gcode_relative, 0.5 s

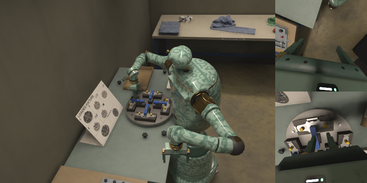R 369 -295 954, 0 0 -100, -43 -91 0, 36. L 341 451 1045, 0 0 -100, -94 34 0, 110. Base. Camera 656 1178 2126, -16 -78 -61, -96 27 -9

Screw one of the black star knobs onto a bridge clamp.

T1 G91 G1 X20.2 Y-114.4 Z-2.1 A0.2 B0.1 C16.9 S55.8
